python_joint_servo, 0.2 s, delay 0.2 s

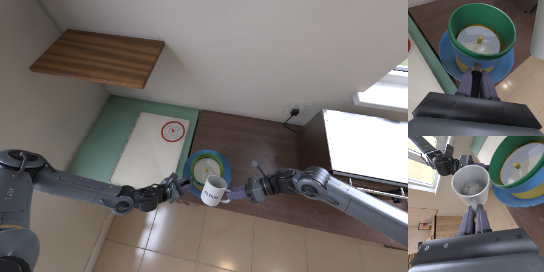R joints 72 51 -109 109 -31 32 -91, 322 -65 256, -36 79 -49, 69 -13 -71, 10. L joints 52 57 -122 123 23 -35 -125, 334 129 145, 53 -46 -71, -66 -76 0, 21. Torso joints 555. Base. Camera 221 17 908, 43 12 -89, 26 -97 0
right.servo_j([1.264, 0.889, -1.894, 1.904, -0.547, 0.558, -1.589])
right.gripper.move(0.010)
left.servo_j([0.910, 0.998, -2.131, 2.139, 0.396, -0.613, -2.190])
left.gripper.move(0.021)
torso.move(0.555)
base.move(0.000, 0.000, 0.000)

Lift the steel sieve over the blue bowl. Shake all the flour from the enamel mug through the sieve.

right.servo_j([1.145, 0.687, -1.837, 1.630, -0.542, 0.822, -1.404])
right.gripper.move(0.000)
left.servo_j([0.912, 0.996, -2.128, 2.138, 0.384, -0.611, -2.176])
left.gripper.move(0.000)
